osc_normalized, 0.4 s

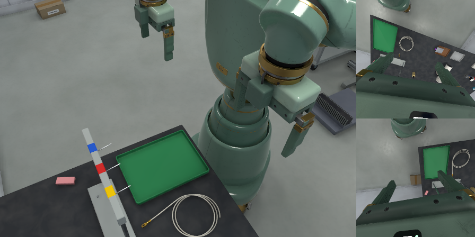R 413 14 341, 0 0 -100, 0 100 0, 110. L 431 407 414, 0 0 -100, 0 100 0, 110. Camera 732 603 813, -36 -55 -76, -84 55 0

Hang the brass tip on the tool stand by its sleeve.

[-0.003, 0.001, 0.000, 0.000, 0.000, 0.000, -1.00, -0.009, 0.000, 0.003, 0.000, 0.000, 0.000, -1.00]
